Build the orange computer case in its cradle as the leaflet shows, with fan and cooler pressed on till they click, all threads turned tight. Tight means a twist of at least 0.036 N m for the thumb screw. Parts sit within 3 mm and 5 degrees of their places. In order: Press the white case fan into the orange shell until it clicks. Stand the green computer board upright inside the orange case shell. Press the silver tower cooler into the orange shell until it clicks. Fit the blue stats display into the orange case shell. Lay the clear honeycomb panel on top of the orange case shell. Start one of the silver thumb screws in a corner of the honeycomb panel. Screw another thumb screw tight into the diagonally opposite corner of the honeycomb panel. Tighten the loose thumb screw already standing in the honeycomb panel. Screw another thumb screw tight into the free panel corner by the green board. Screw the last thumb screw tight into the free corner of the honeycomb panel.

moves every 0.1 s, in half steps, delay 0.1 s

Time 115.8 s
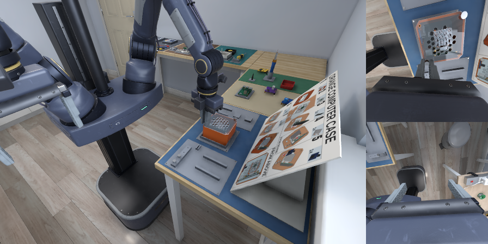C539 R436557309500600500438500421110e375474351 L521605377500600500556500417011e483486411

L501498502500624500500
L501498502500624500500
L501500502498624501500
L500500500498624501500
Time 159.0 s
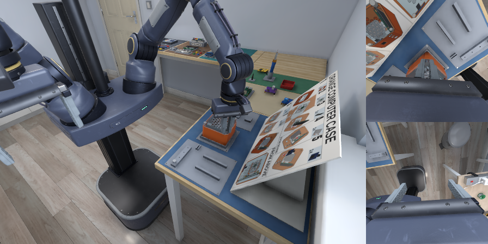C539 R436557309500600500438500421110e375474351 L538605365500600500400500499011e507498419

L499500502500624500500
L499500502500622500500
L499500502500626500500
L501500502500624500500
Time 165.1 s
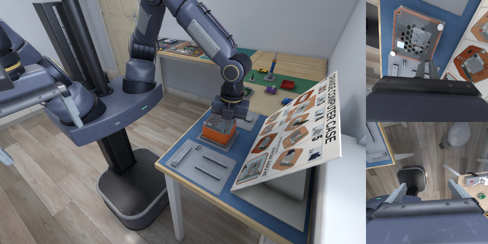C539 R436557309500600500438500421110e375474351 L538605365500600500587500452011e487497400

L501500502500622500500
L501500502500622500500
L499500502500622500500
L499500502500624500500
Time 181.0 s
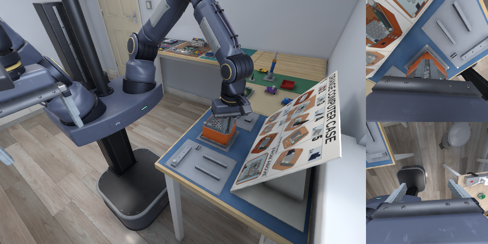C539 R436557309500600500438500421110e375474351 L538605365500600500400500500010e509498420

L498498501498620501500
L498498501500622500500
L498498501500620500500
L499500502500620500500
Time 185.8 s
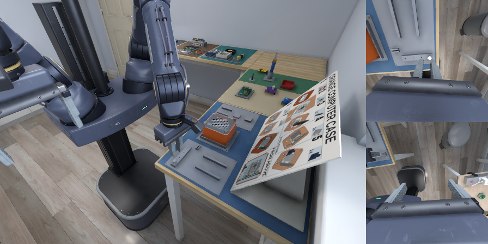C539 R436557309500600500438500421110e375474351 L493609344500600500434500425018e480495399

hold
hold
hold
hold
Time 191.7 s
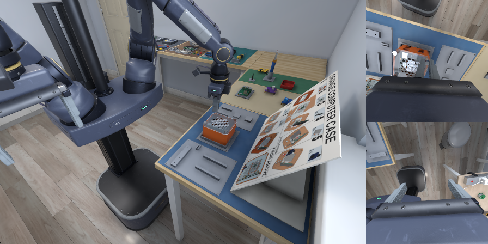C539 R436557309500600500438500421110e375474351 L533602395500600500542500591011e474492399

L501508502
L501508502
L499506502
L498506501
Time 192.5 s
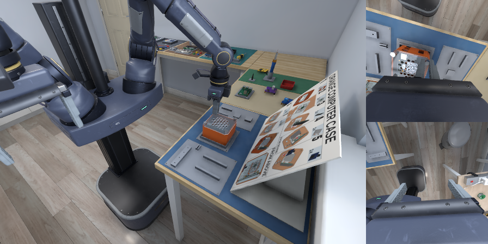C539 R436557309500600500438500421110e375474351 L533604395500600500542500591011e476493398

L501502502
hold
L501502502500502500500
L501502502500518500500
L501502502500540500500
L501502502500574500500
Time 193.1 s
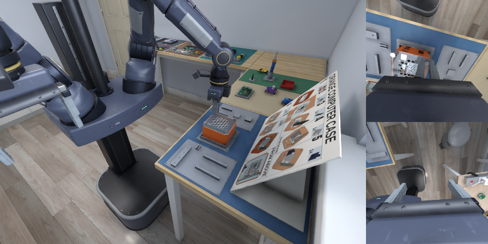C539 R436557309500600500438500421110e375474351 L533604395500600500546500589011e476493399

L499502502500604500500
L499502502500622500500
L499502502498626501500
L499502502498624501500
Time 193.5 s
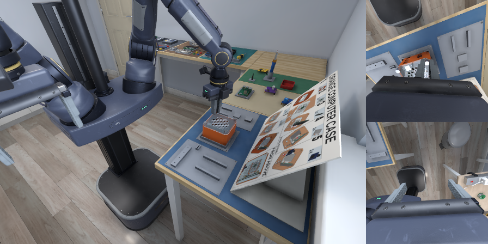C539 R436557309500600500438500421110e375474351 L533605395500600500590500543011e480489405

L499502502500626500500
L499502502500626500500
L499502502500626500500
L499502502498624501500
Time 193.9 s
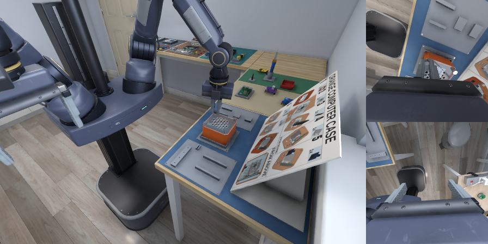C539 R436557309500600500438500421110e375474351 L533605395500600500591500458011e487486415

L499502504498628501500
L499502504500628500500
L501502504500626500500
L501502504500626500500
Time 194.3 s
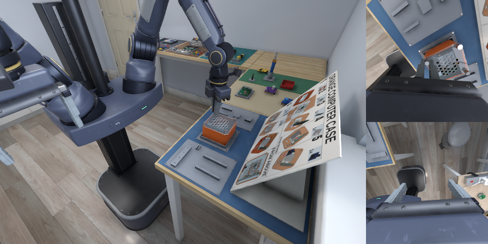C539 R436557309500600500438500421110e375474351 L533605395500600500526500404011e493484424

L501502504500624500500
L501502504500626500500
L501502504500626500500
L501502504500624500500
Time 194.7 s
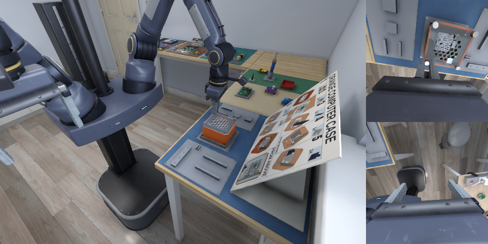C539 R436557309500600500438500421110e375474351 L533605395500600500442500419011e499485432

L501502502500624500500
L502502501500624500500
L502502501500626500500
L502502501500626500500
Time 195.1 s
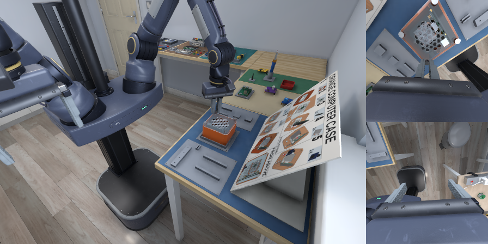C539 R436557309500600500438500421110e375474351 L533605395500600500400500492011e504487438

L502502501498624501500
L502502501498626501500
L501502502499628498500
L500502500499624498500
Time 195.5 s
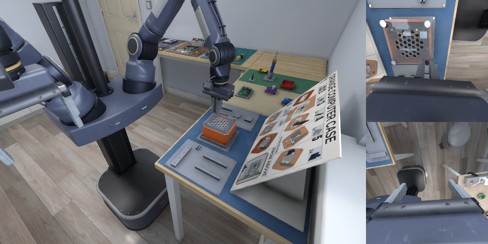C539 R436557309500600500438500421110e375474351 L533605395499600500431499572011e510490445

L500502500500626500500
L500502500500626500500
L500502500500624500500
L500502500500612500500
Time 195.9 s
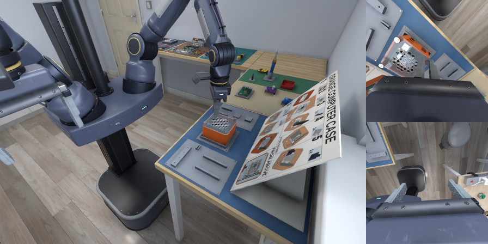C539 R436557309500600500438500421110e375474351 L533605395500600500510500600011e514493449

L501502502500592500510
L499500502498550501505
L499500502500506500500
L499498504500450500500
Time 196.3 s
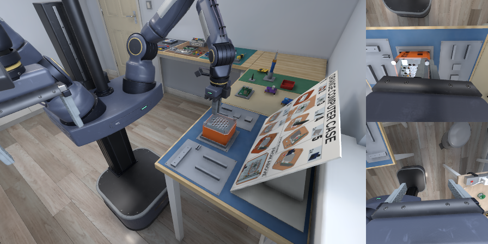C539 R436557309500600500438500421110e375474351 L533605395500600500566500575011e516496453

L499498502500406500500
L498498501499384498500
L498498501499378498500
L498498501500378500500
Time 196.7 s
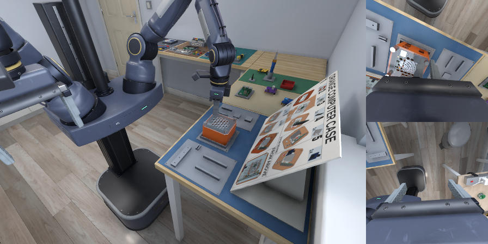C539 R436557309500600500438500421110e375474351 L533605395500600500517500599016e514493450

L499498502500376500500
L500498500500378500500
L498498501500380500500
L498498501500376500500
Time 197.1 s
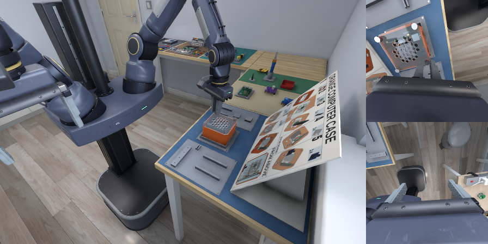C539 R436557309500600500438500421110e375474351 L533605395500600500437500578016e510490445

L499500502500378500500
L499500502500378500500
L498500501500380500500
L498498501500376500500e472490462
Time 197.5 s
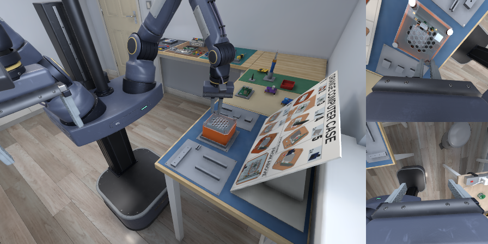C539 R436557309500600500438500421110e375474351 L533605395500600500400500503016e506487440

L501498502500378500500
L500498500500378500500
L499498502500376500500
L499500502500376500500
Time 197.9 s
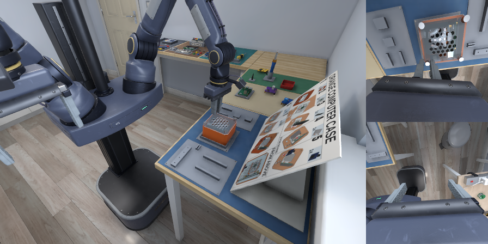C539 R436557309500600500438500421110e375474351 L533605395500600500433500426016e500485433

L499500502500380500500
L498498501500380500500
L498498501500378500500
L498500501500380500500
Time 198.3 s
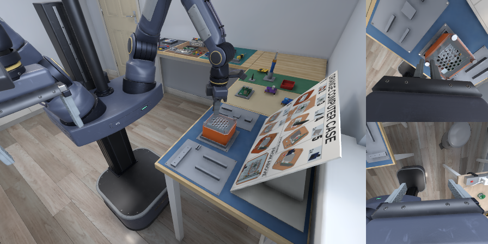C539 R436557309500600500438500421110e375474351 L533605395500600500514500401016e495485425

L499500502500380500500
L499498502500378500500
L499498502500378500500
L498500501500380500500
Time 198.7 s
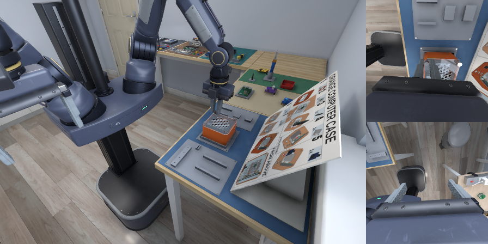C539 R436557309500600500438500421110e375474351 L533605395500600500585500447016e489485417

L501500502500376500500
L501500502500378500500
L499498502500380500500
L498498501500378500500
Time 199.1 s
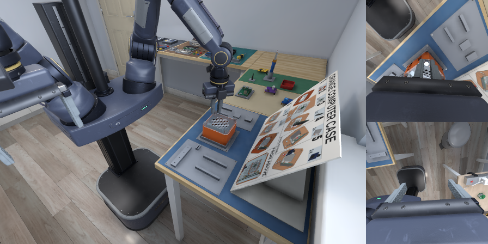C539 R436557309500600500438500421110e375474351 L533605395499600500596501529016e482488408

L498500501500386500492
L499500502500416500500
L499500502500456500500
L499498502500482500500
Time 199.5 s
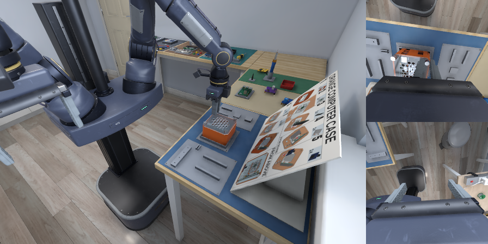C539 R436557309500600500438500421110e375474351 L533605395500600500549500587016e476492400

hold
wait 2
L501500502500500500490
hold
hold
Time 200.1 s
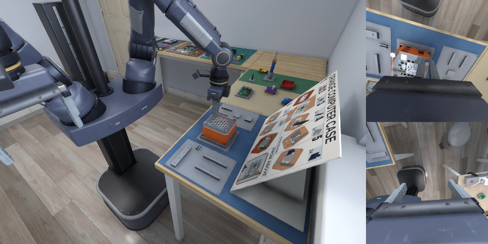C539 R436557309500600500438500421110e375474351 L533605395500600500542500591010e476493399

L501500502500518500500
L501500502500540500500
L501500502500576500500
L501500502499606498500
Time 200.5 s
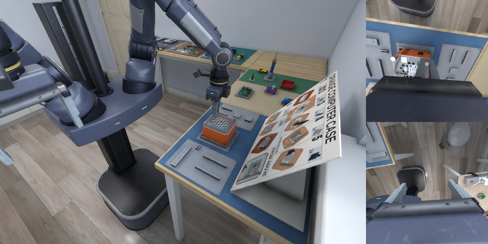C539 R436557309500600500438500421110e375474351 L533605395499600500558500581010e477492400

L501500502499620498500
L501500502500624500500
L501500502500624500500
L501500502498624501500
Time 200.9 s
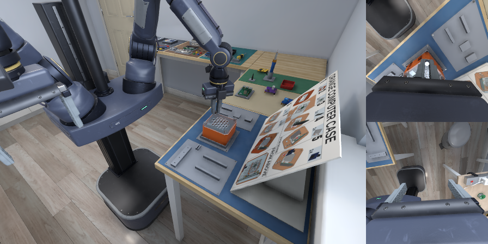C539 R436557309500600500438500421110e375474351 L533605395500600501599500511010e482488408

L501500502498624501500
L501500502498622501500
L501500502500622500500
L501500502500622500500
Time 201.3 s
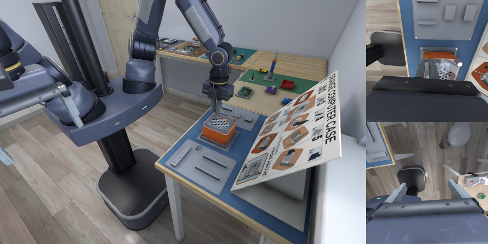C539 R436557309500600500438500421110e375474351 L533605395500600500572500430010e489485418

L501500502500624500500
L501500502500624500500
L501500502500624500500
L501500502500622500500
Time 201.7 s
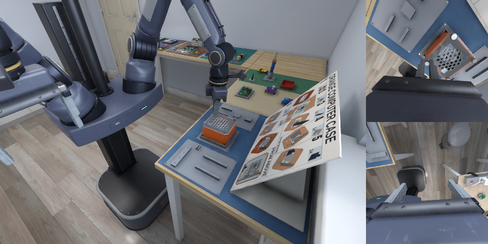C539 R436557309500600500438500421110e375474351 L533605395500600500492500400010e495485426

L501500502500622500500
L501500502500624500500
L501500502500624500500
L501500502500624500500
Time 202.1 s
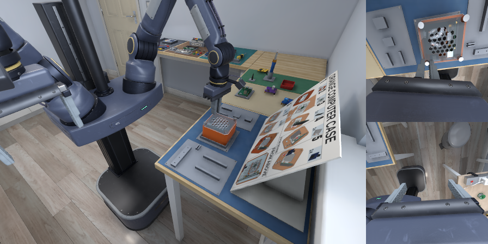C539 R436557309500600500438500421110e375474351 L533605395500600500419500442010e501486434

L501500502500624500500
L501500502500622500500
L501500502500624500500
L501500502500624500500
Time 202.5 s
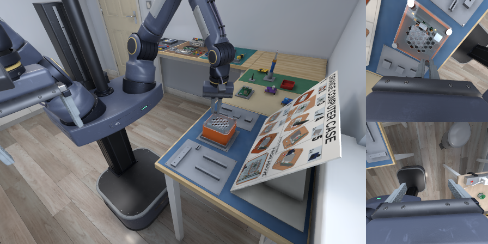C539 R436557309500600500438500421110e375474351 L533605395500600500403500526010e506488440

L501500502500622500500
L501500502500624500500
L501500502500622500500
L499500502500622500500
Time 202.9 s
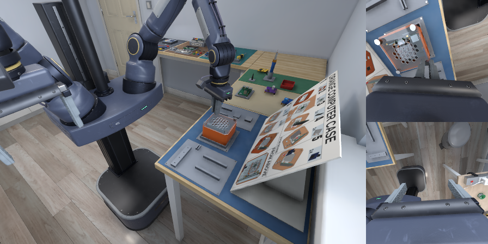C539 R436557309500600500438500421110e375474351 L533605395500600500459500591010e511491446

L499500502500622500500
L499500502500620500500
L499500502500606500500
L499500502500590500510
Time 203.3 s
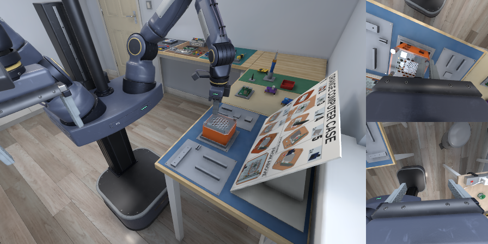C539 R436557309500600500438500421110e375474351 L533605395500600500541500591010e515494451

L501500502500548500506
L501500502500504500500
L501500502500448500500
L499500502500404500500
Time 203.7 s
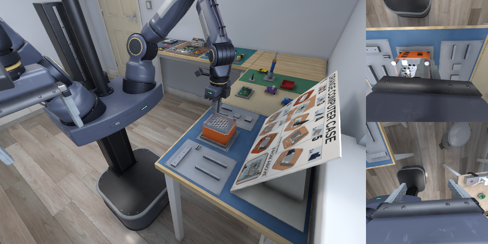C539 R436557309500600500438500421110e375474351 L533605395500600500562500578020e516496453

L496498501500380500500
L496498501500380500500
L499498502500380500500
L499498502500376500500
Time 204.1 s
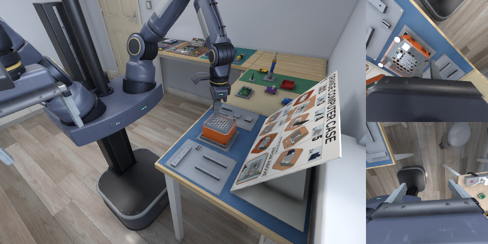C539 R436557309500600500438500421110e375474351 L533605395500600500486500599016e513493449

L498498501500376500500
L498500501500380500500
L500500500500380500500
L499498502500378500500
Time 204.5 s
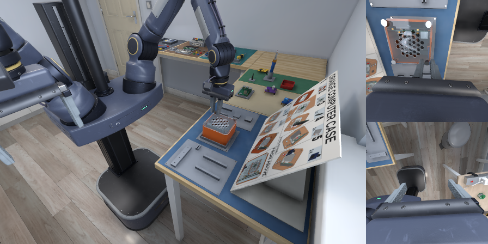C539 R436557309500600500438500421110e375474351 L533605395500600500415500553016e509489444

L499498502500380500500
L498498501500378500500
L498500501501378502500e474490462
L500500500500380500500
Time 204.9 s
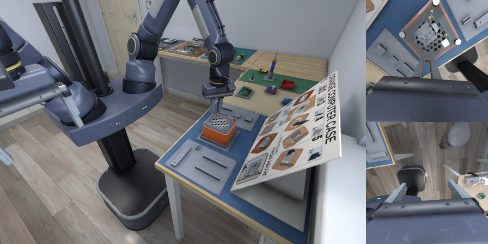C539 R436557309500600500438500421110e375474351 L533605395500600500405500470016e504487438

L500498500500378500500
L499498502500378500500
L499498502500380500500
L499500502500376500500
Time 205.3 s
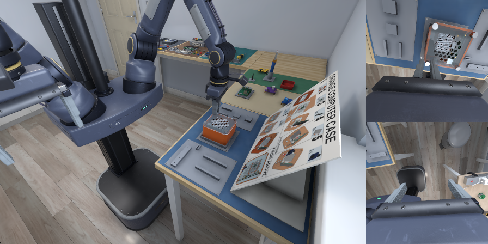C539 R436557309500600500438500421110e375474351 L533605395500600500461500408016e499485431

L498500501500378500500
L499500502500378500500
L498498501500378500500
L499498502500380500500
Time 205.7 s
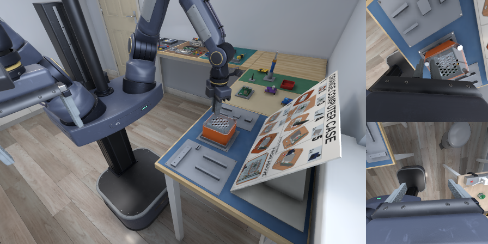C539 R436557309500600500438500421110e375474351 L533605395500600500545500410016e493485423

L499498502500378500500
L499500502500380500500
L498500501500378500500
L500500500500380500500
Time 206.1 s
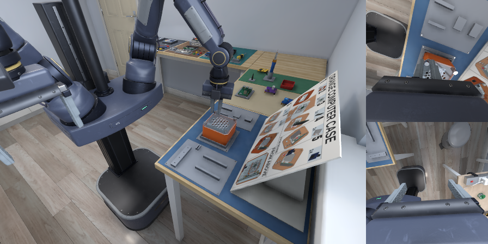C539 R436557309500600500438500421110e375474351 L533605395500600500597501475016e487486415

L501498502500378500500
L499498502500378500500
L499500502500380500500
L499500502500386500491
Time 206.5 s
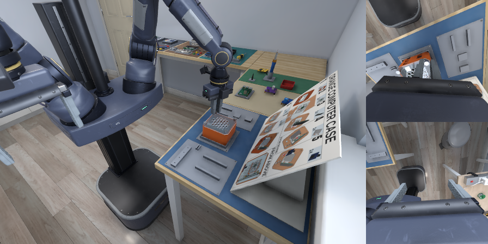C539 R436557309500600500438500421110e375474351 L533605395499600500581501558016e481489406

L499500502500418500500
L499498502500454500500
L499498502500482500500
hold
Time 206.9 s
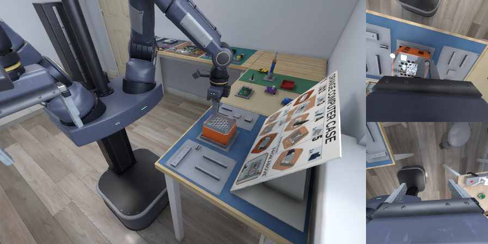C539 R436557309500600500438500421110e375474351 L533605395499600500543501590011e476493399

hold
L501498502500502500490
hold
hold
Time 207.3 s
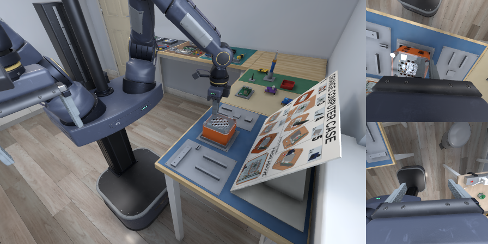C539 R436557309500600500438500421110e375474351 L533605395499600500542500591010e476493399

L501500502499518498500
L501500502499540498500
L499498502500574500500
L499500502500604500500
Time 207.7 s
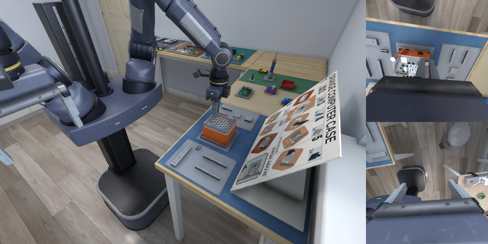C539 R436557309500600500438500421110e375474351 L533605395500600500558500581010e477492400

L499500502500622500500
L499500502500622500500
L499500502500624500500
L501500502500624500500
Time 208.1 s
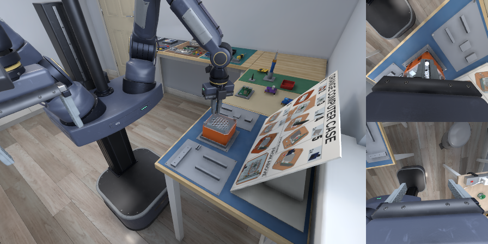C539 R436557309500600500438500421110e375474351 L533605395500600500599500511010e483488409

L501500502500624500500
L501500504500624500500
L501500504498624501500
L501500502498624501500
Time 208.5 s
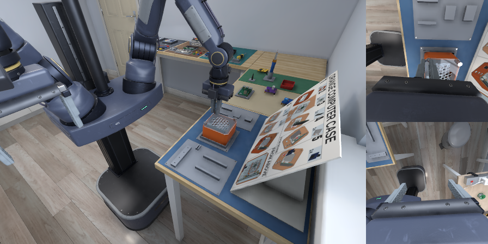C539 R436557309500600500438500421110e375474351 L533605395500600500572500430010e489485418

L501500502500624500500
L501498502500624500500
L501500502500622500500
L501500502500624500500
